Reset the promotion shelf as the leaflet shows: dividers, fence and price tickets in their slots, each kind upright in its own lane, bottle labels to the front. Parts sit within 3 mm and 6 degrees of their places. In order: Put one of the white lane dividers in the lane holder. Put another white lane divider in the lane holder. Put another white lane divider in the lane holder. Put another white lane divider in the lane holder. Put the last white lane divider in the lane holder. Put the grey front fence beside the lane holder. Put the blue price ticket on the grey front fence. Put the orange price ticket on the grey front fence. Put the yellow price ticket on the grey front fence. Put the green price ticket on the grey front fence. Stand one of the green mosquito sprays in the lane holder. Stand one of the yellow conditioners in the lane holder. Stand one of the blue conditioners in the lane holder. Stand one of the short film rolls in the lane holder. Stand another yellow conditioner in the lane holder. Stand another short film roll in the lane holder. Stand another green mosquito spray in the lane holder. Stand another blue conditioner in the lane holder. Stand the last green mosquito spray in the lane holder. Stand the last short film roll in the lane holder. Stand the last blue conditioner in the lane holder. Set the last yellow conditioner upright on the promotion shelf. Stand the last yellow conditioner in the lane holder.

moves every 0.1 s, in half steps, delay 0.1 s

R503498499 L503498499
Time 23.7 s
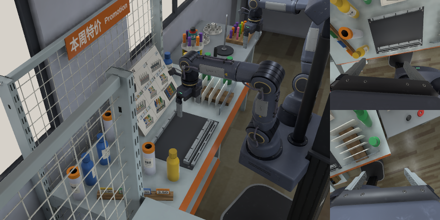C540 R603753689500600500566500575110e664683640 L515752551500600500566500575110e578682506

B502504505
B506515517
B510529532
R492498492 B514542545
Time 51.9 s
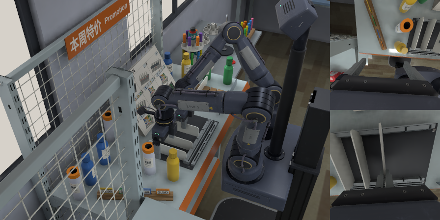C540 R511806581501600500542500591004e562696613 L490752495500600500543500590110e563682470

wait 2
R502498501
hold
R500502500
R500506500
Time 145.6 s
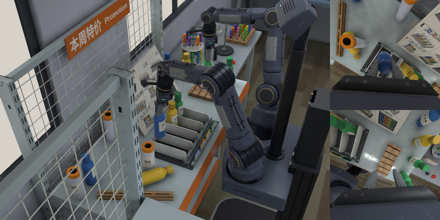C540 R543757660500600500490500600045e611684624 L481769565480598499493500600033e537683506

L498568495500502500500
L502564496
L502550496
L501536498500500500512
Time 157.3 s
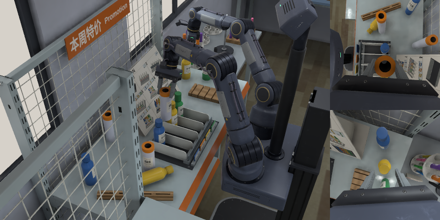C540 R520777712480598501505500600058e582712652 L489759580483593467412500547050e543689534

L503554499
L502524496
L502504496
hold
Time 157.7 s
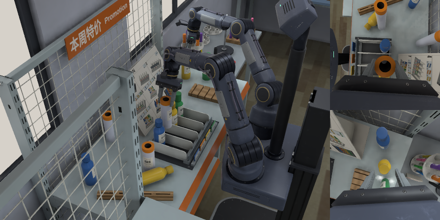C540 R520777712480598501505500600058e582712652 L489769580483593467412500547050e542691537

hold
hold
L500498496
hold
L500498496
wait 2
R495522496 L497528497
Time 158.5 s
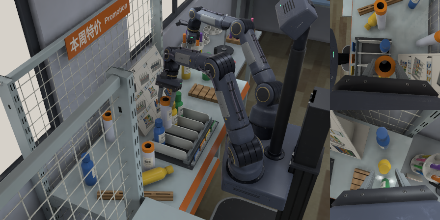C540 R520777712480598501505500600058e582712652 L489769580483593467412500547050e542691537

R492544494 L495558496e480516518
R491552496 L495570496
R491544496 L499568497500500500500
R495524496 L503554497
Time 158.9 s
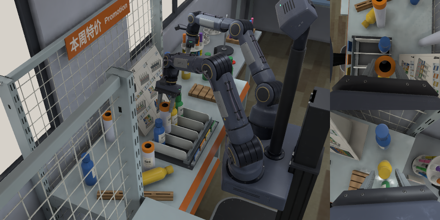C540 R518785712480598501505500600058e581714653 L488779580483593467412500547050e539693539

R501506498 L503536497
L502516496
hold
hold
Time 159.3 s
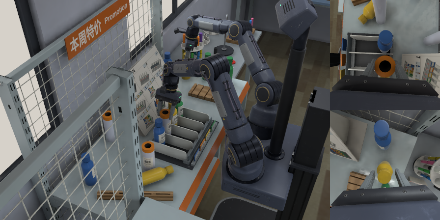C540 R518788712480598501505500600058e581715654 L488788580483593467412500547050e538696542

R500498496500502500460 L501500498500500500515
R500498496500502500460
R501496498500500500460
hold
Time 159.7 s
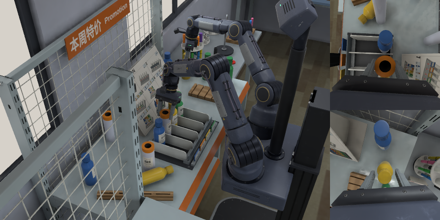C540 R518788712480598501505500600058e580715654 L488788580483593467412500547050e538696542

R502498496500500500460
R502498496500500500467
hold
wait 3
R502468496 L506472507
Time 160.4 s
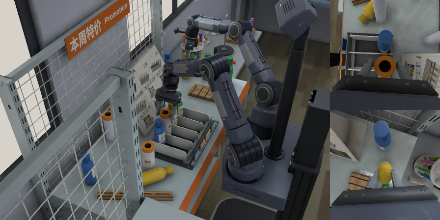C540 R517788712480598501505500600033e580715654 L488788580483593467412500547065e538696542

R502440494 L508444516500504500513
R510420480 L504426517503522499500
R523418460502498501500 L493420512503544497500
R542426431502496501500 L476436501504560495500
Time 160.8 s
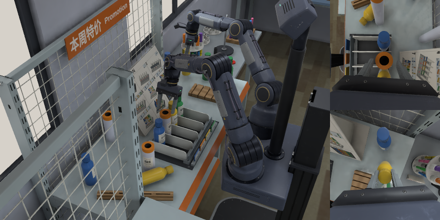C540 R518778711481598500505501600033e582711651 L489778583481593469415500553069e540693540

R556438408500494500500 L462458488504570495500
R562454398500492500500 L455480477504572495500
R564462392500490500500 L454492476505574493500
R563470390498490499500 L454500474503572493500
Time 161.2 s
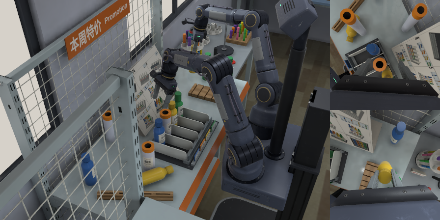C540 R529765693480598501501499600033e597694639 L481768582472595484451500587078e538688528

R561472389498492499500 L453504472501574492500
R552468385498492499500 L456506471500576494500
R542464379498492499500 L457506469500576494500
R525458378500490500500 L457506467499574493500
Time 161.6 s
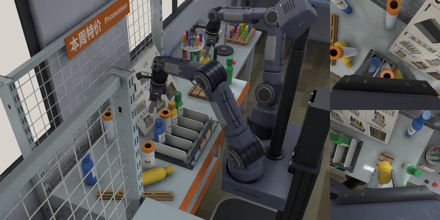C540 R542759669480598499495500600033e615684623 L471769576474596501505501600078e531687515

R509454380500490500500 L459508468499574493500
R490450383498492499500 L458508470498574495500
R476446386498492499500 L458506470496574494500
R460444392500490500500 L459506468493572495500
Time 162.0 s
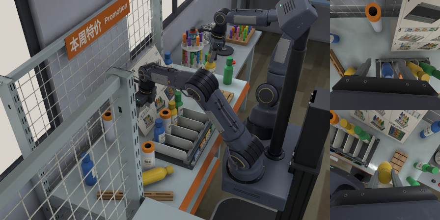C540 R544750643480598498488500599033e627682613 L462771570483598512558500581078e522691506

R448440396500490500500 L460508466495574496500
R439442403498492499500 L462508467495574496500
R430446404499492502500 L458508465493576497500
R428462407499490502500 L459508468492574499500
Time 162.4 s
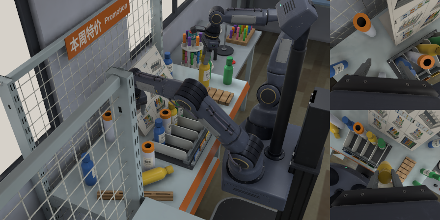C540 R533738620481598497481500598033e623682616 L453773563494599515593500538078e512698502

R430480408499490502500 L460506466493572501500
R436510415499492502500e416508519 L458506465493574501500
R446542426499494502500 L459508463493574501500
R458574446498494499500 L458512465494574504500
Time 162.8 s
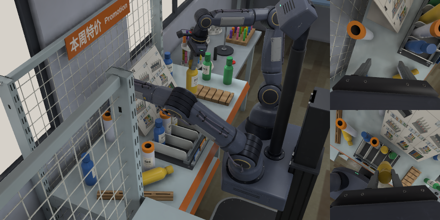C540 R518734601481598496475499597033e605683621 L443774555502599510598500482078e504706502

R471596460498492499500 L460514466494574504500
R484606476500492500500 L461520469493574506500
R494604489 L462526471495572507500
R499584497500498500500 L464538472495572507500
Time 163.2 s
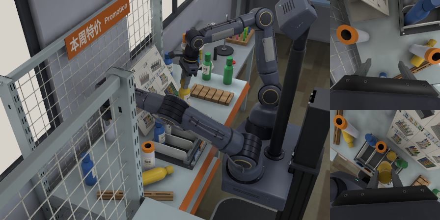C540 R510754591481598494470500595033e594685622 L433778548504600504573500432078e498714504

R503560499 L467550475495568507500
R504528502 L480550485498546506500
L493542491499524502500
L499522497
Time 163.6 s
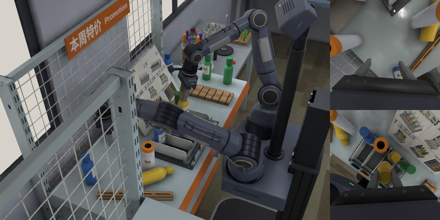C540 R509768590481598494469500595033e589687623 L426787543501600500538499407078e493721503

hold
L503500499501500503500
L503498499
L503498499500500500500
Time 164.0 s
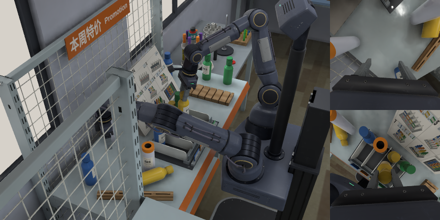C540 R509768591481598494469500595033e590687623 L426791543500600500531500405078e493722503

R503498499
hold
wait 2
R504498502 L504498502
R505498504 L506498502
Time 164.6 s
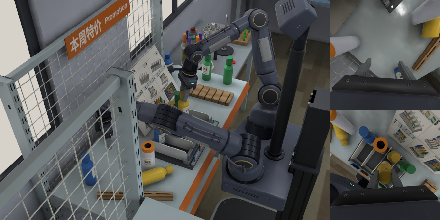C540 R510768590481598494469500595033e589687623 L426791543500600500531500405078e493722503

hold
hold
hold
R500526500499500502500 L507472503501488498500
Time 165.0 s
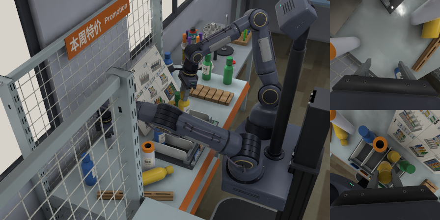C540 R510768591481598494469500595033e590687624 L426791543500600500531500405078e493722503

R497556501499498502500 L517446507500474496500
R500568500 L530444517502454490500
R500566500 L539454525504436486500
R503552499 L549464529504428484500
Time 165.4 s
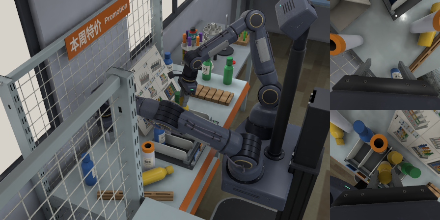C540 R509778591481598494468500595033e586688624 L429783545504600501549499413078e495719504

R504536500500500500512 L553472533507428483500
R504516500 L554480536511428485500e515476480
R503502499 L552484537512430488500
L550486540513428490500
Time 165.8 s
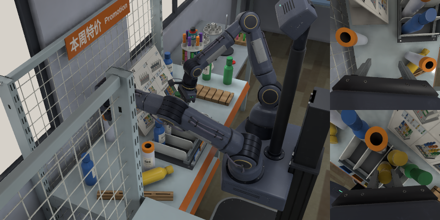C540 R509787591480598493468500595033e582690625 L438777551512599509584495445078e498713502

L544486546515428491500
L539486551516426494500
L532486552517428496500
L524484558518430499500
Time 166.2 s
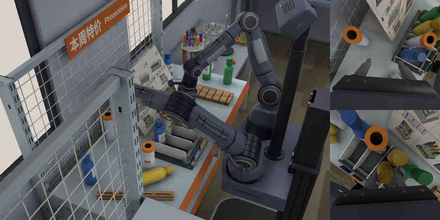C540 R509787591481598493468500595045e581690625 L449775562508596527600491504078e505705498

L516484561518430499500
L508486560516428502500
L501486559516430504500
L494486560515430506500
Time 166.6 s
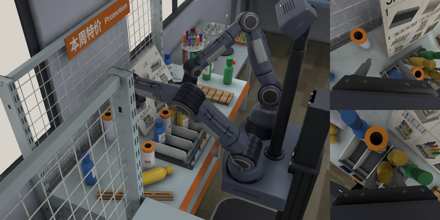C540 R509787591481598493468500595045e581690625 L452772575489592539584487553078e513697499

L491488559513428510500
L489488558512428512500
L489486558510434513500
L492490555506454511500
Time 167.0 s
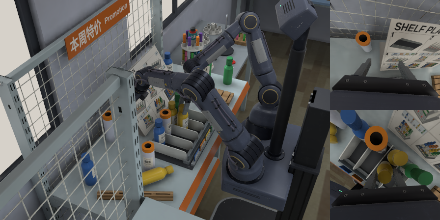C540 R509787591481598493468500595045e581690625 L450769588463586535546484587078e522692513

L496494546503474508500
L497498523501488503500
hold
hold
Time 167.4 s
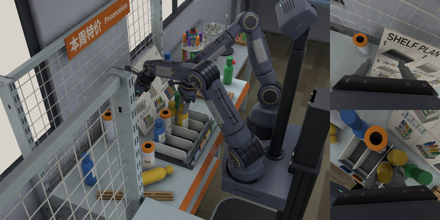C540 R509787591481598493468500595045e581690625 L449768598451583528525483595078e527693526

hold
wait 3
L501500498
hold
L501498498
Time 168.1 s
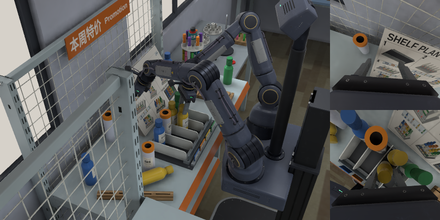C540 R509787591481598493468500595045e581690625 L449768598451583528525483595078e527693526

hold
hold
R506472500 L497478486500502500500
R513444505500502500513 L492458468497506497500
R522420516500508500500 L483448441492516494500
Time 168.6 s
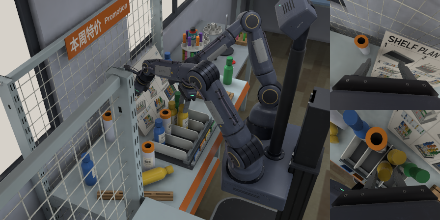C540 R510783592481598493468500595045e583690625 L448765596452583528526483595078e527693525

R530412532501516498500 L470450420488524493500
R536424558502528496500 L453464420488526493500
R543446585500540494500 L440484430486526492500
R545472605500548494500 L440518458485524494500
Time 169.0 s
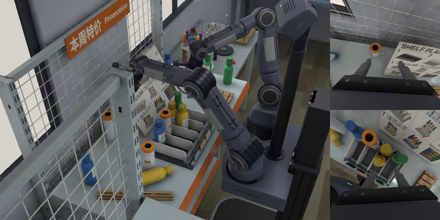C540 R517767601481598497484500599058e597685623 L439756580461588528541490590078e522692513

R545494612500552494500 L446548484487522495500
R544508614500552494500 L454574500486524496500
R542514613499550493500 L460584507486524498500
R542514617499552493500 L472572510489516500500
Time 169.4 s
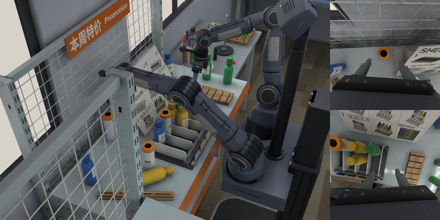C540 R526766626486599503523501597058e608684622 L428769577470592524557497582078e510702515

R541512615499550493500 L485548509496508500500
R539510614498550495500 L494522504
R537508615498552495500
R537504615498552495500
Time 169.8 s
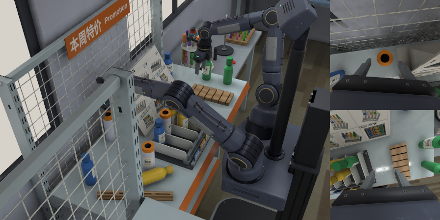C540 R534769652492600504558501581058e610684624 L424778578471593523562500579078e504710519

R536502617498552495500
R532498615497550497500e476520538
R530498614497550497500e473526543
R531500613497550497500
